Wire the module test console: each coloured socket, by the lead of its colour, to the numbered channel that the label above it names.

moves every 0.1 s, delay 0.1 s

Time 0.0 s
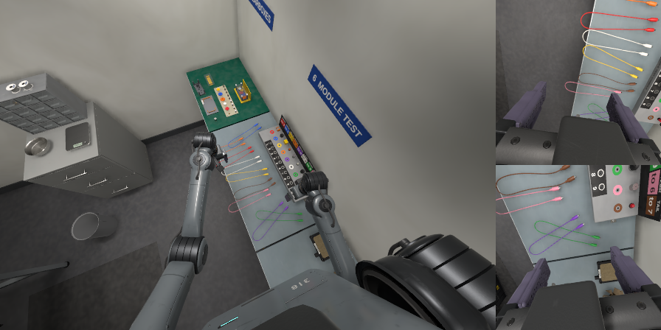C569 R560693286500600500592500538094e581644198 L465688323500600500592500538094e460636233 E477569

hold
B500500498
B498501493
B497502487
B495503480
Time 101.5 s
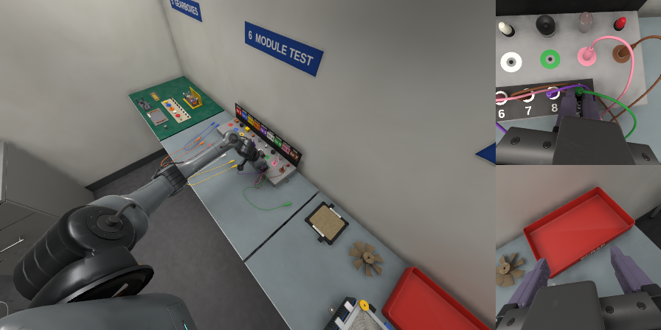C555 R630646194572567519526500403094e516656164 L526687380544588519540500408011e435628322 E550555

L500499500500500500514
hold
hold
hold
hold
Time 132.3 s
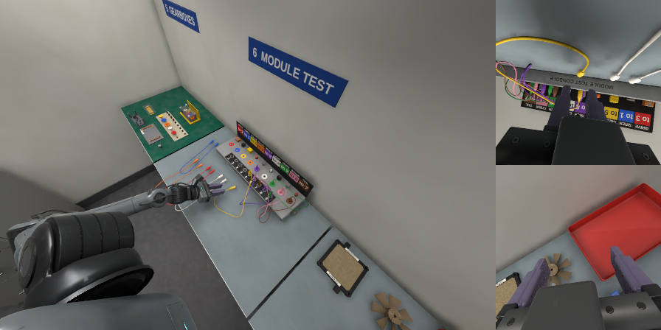C555 R630646194572567519526500403094e516656164 L476690347579550535459500591025e371616277 E550555

L523513514499504500500
L518512510500503500500
L511511505
L507509503500500500500
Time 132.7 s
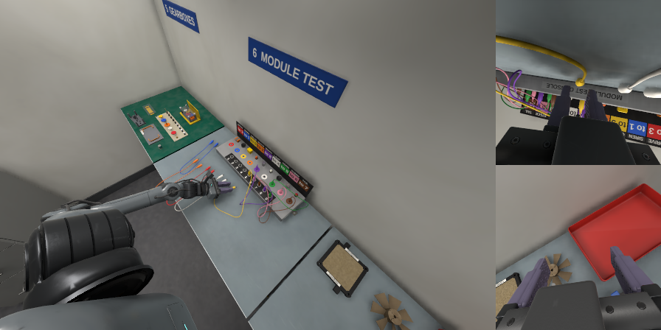C555 R630646194572567519526500403094e516656164 L483695351580550532463500593025e377622285 E550555

L504506502
L502504501
L501502500
hold
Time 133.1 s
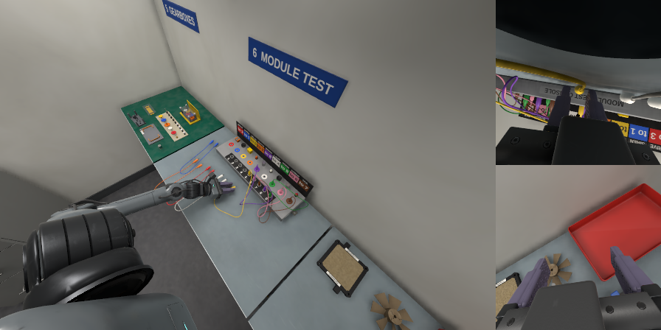C555 R630646194572567519526500403094e516656164 L484697352580550533462500593025e379623285 E550555

hold
L500500501500500500475
hold
hold
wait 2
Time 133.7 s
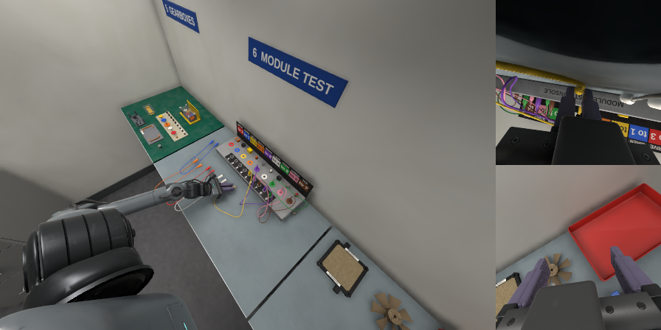C555 R630646194572567519526500403094e516656164 L484697352580550533462500593011e379623285 E550555

hold
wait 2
L500493500
L500483500
L500469500e489487498
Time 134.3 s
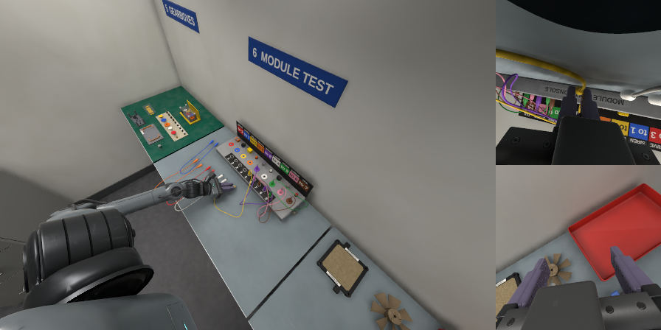C555 R630646194572567519526500403094e516656164 L484692352580550533462500593011e378622286 E550555

L500458501498499499500
L501456505488493497500
L502462511477486495500
L503472516471481494500
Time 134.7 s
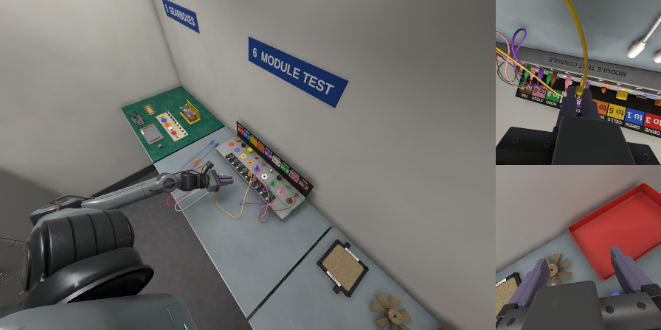C555 R630646194572567519526500403094e516656164 L484674355578554532450523583011e373616286 E550555

L504481520469479494500
L504489521468478494500
L504493522468477494500
L505495522469476494500
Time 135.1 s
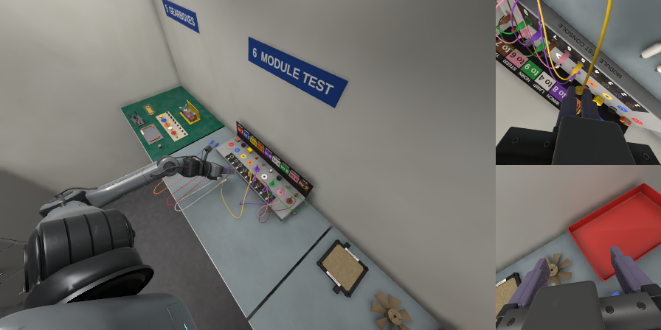C555 R630646194572567519526500403094e516656164 L486669364573562530432560542011e378617294 E550555

L504497521470475495500
L504497520470474495500
L504496520471473495500
L504497520472473495500
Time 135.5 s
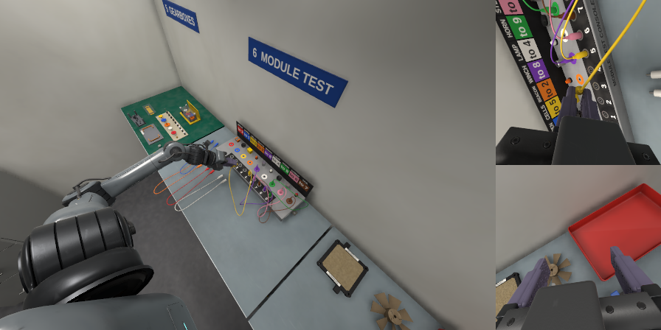C555 R630646194572567519526500403094e516656164 L488668373566570528432571484011e386619303 E550555

L504498519472472495500
L504497520473471496500e524505520
L504497521474471496500
L505498521474470496500
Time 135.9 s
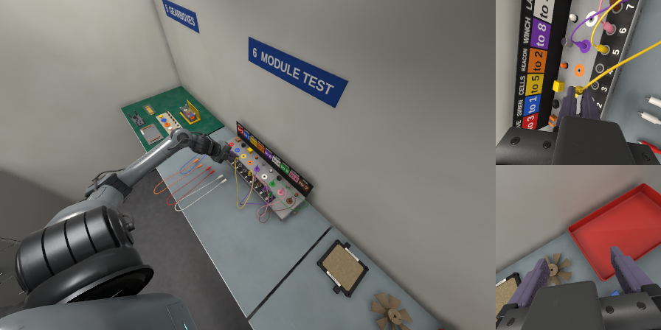C555 R630646194572567519526500403094e516656164 L490667381560576526451560437011e396621311 E550555

L504499522475470496500
L504501523476469497500
L505505522476468497500
L506510521477468497500
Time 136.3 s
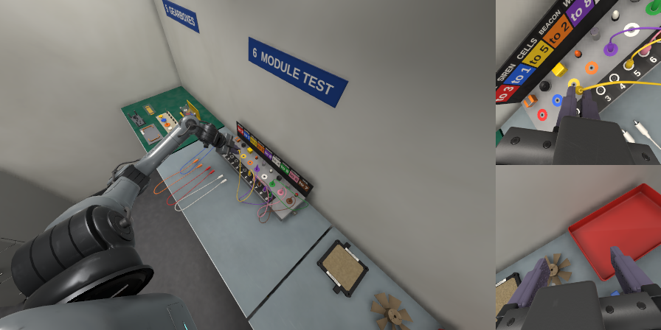C555 R630646194572567519526500403094e516656164 L492668391552582523492531405011e408621320 E550555

L507516519479468498500
L507523514481470498500
L507527509484473499500
L505524505491484500500
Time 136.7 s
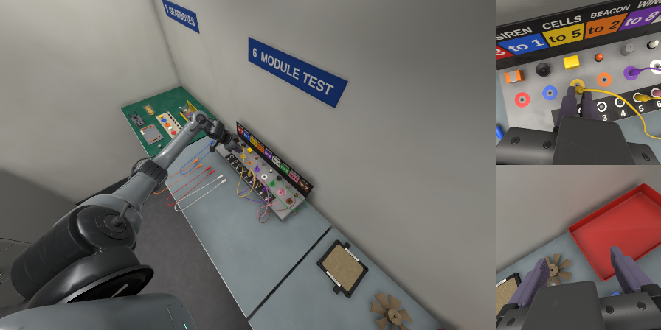C555 R630646194572567519526500403094e516656164 L495677397545587520536503407011e421623324 E550555

L504517503497494500500
L502511501
L501506501
hold
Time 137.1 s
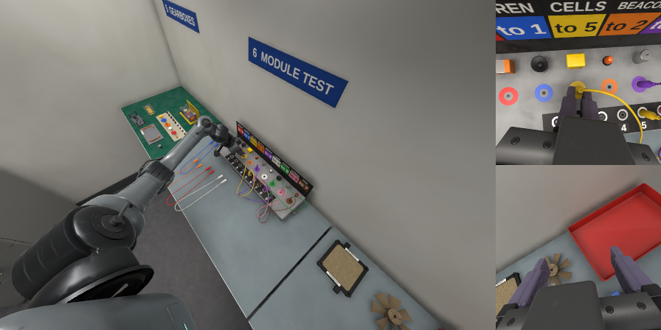C555 R630646194572567519526500403094e515656164 L496683398544588520541500409011e424624324 E550555

hold
L500500500
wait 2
L500502499
L500504499
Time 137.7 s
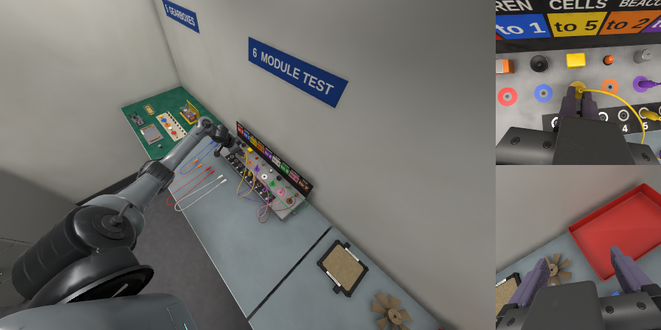C555 R630646194572567519526500403094e515656164 L496683398544588520541500409011e424624324 E550555

L500506499
L500506500
L500506500
L499505499
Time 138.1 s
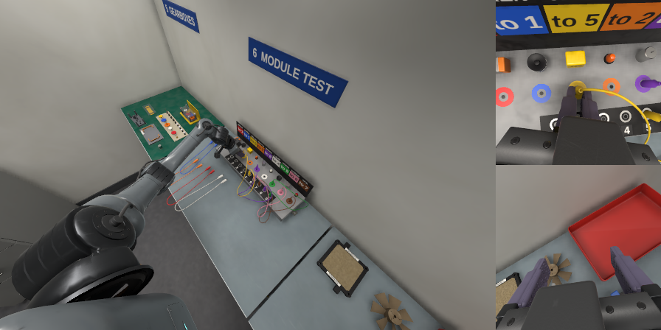C555 R630646194572567519526500403094e516656164 L496685398544588520541500409011e424625323 E550555

L499507499500500500500
L498509498
L498510497
L498512497
